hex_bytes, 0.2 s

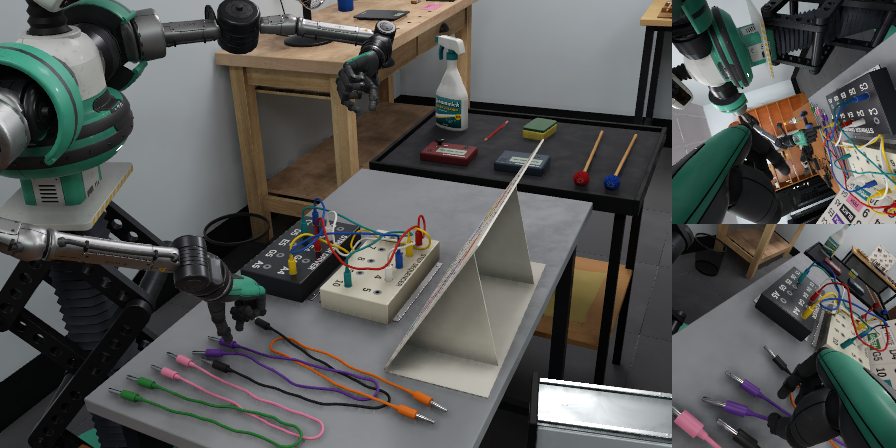R -219 691 974, -6 100 3, 44 0 90, 8, tips 15 30 125, 16 63 125, 7 43 74, -10 41 65, -22 39 60. L 26 476 1451, 24 43 -87, 96 1 27, 8, tips 15 -30 124, 15 -63 125, 6 -43 74, -10 -40 66, -22 -39 59. Base. Camera 1550, -3 46 89, 100 7 0

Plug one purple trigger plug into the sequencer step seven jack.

81A7FA8107FE7F1848EA9800800800800800800800800800800800800800800800800800800800800800E94800800800800800800800800800800800800800800800800800800
